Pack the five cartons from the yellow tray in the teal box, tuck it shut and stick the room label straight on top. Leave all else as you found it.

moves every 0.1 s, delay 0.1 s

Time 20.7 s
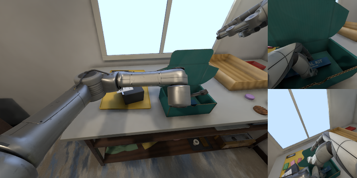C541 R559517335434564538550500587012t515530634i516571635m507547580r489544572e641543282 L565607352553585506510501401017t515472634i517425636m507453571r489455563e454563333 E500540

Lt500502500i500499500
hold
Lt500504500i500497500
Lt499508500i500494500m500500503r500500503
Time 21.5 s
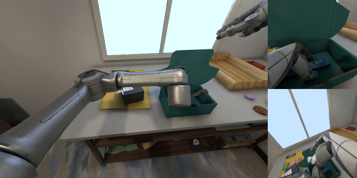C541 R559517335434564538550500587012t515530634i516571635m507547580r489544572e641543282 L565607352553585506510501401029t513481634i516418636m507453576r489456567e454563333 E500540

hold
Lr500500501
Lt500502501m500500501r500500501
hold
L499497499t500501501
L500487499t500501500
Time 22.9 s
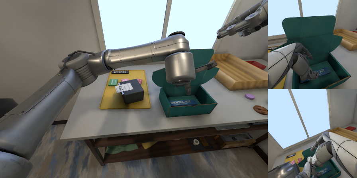C541 R559516335433564538550500587012t515530634i516571635m507547580r489544572e641543282 L552578348553585504508500400031t513482634i516417636m507453580r489457571e442547336 E500540

L446499491499502500500
L446501493499502500500
L446502497499503500500
L447503504
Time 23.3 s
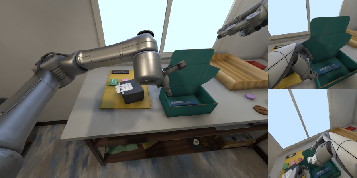C541 R559516335433564538550500587012t515530634i516571635m507547580r489544572e641543282 L530577345553584502505500400031t513482634i516417636m507453580r489457571e419549334 E500540

L448504511499502501500
L451505520
L455505527499501500500
L460505534499501500500e460512481
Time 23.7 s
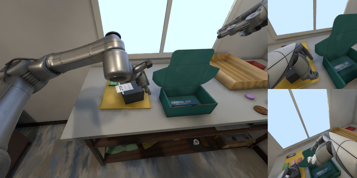C541 R559516335434564538550500587012t515530634i516571635m507547580r489544572e642543282 L509579353553585500503499400031t513482634i516417636m507453580r489457571e397551327 E500540

L464506539
L468507542
L470507542
L471506543
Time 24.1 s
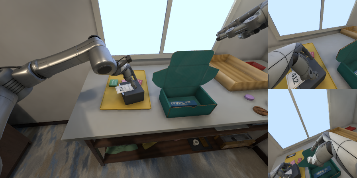C541 R559517335434564539550500587012t515530634i516571635m507547580r489544572e642544282 L495584371553585499502498400031t513482634i516417636m507453580r489457571e387556320 E500540

L470506544
L470506543
L470506543
L471506543
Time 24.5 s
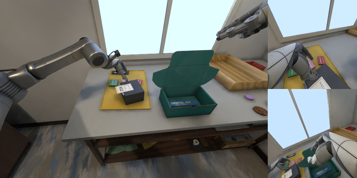C541 R559517335434564539550500587012t515530634i516571635m507547580r489544572e642544282 L483587390553585499502498400031t513482634i516417636m507453580r489457571e384558318 E500540

L471506543
L471507543501500500500
L471507543
L472507542
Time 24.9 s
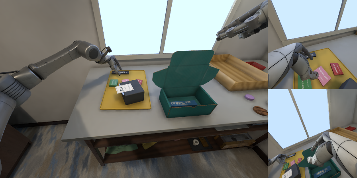C541 R559517335434564539550500587012t515530634i516571635m507547580r489544572e642544282 L472589407553585499501498400031t513482634i516417636m507453580r489457571e385560319 E500540

L472506543
L472506543
L473506541
L478505534
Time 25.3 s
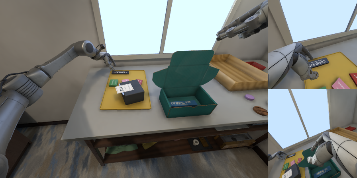C541 R559517335434564539550500587012t515530634i516571635m507547580r489544572e642544281 L458593428553585499501498400031t513482634i516417636m507453580r489457571e396563325 E500540

L485503524
L493501512
hold
hold
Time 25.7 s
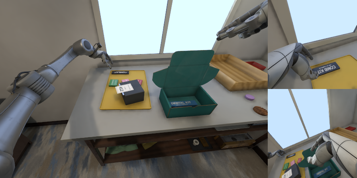C541 R559517335434564539550500587012t515530634i516571635m507547580r489544572e642544281 L454594435553585499501498400031t513482634i516417636m507453580r489457571e402562328 E500540

L500499498500500500500
hold
hold
hold
hold
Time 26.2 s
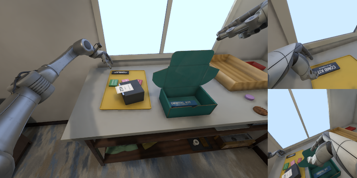C541 R559517335434564538550500587012t515530634i516571635m507547580r489544572e642544281 L454594435553585499501498400031t513482634i516417636m507453580r489457571e402562328 E500540

L500499498
hold
L500499498
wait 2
L505506497
L512515496
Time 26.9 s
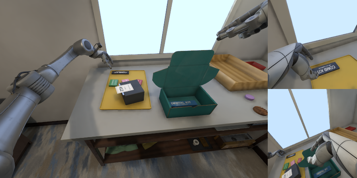C541 R559517335434564538550500587012t515530634i516571635m507547580r489544572e642544281 L455595434553585499501498400031t513482634i516417636m507453580r489457571e402563328 E500540

L516520496500501500500
L516520497
L512519496500501500500
L508516496
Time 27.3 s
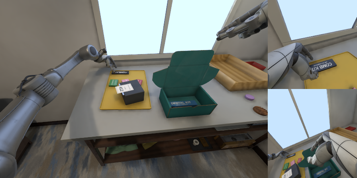C541 R559517335434564538550500587012t515530634i516571635m507547580r489544572e642544281 L461604433553585498500498400031t513482634i516417636m507453580r489457571e405568327 E500540

L504510494
L501505492
L499504494
L499505497
